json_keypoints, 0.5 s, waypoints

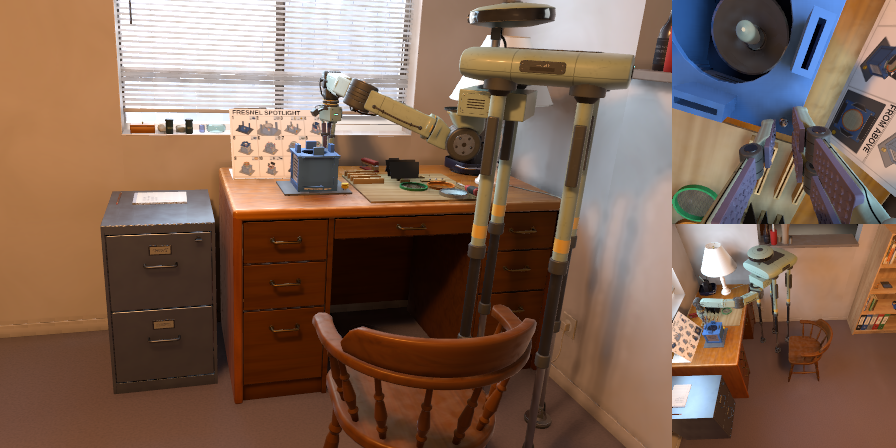R 792 -166 165, 0 0 -100, 87 -50 0, 16. Base. Camera -252 1900 576, 41 -86 -31, -89 -45 5
{"arm": {"points": [792.1, -166.1, 284.8, 776.5, -157.1, 164.8, 807.6, -174.9, 164.8]}, "base": [0.0, 0.0, 0.000]}

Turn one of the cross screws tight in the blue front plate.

{"arm": {"points": [798.1, -166.3, 282.8, 781.5, -172.8, 162.8, 814.7, -159.6, 162.8]}}
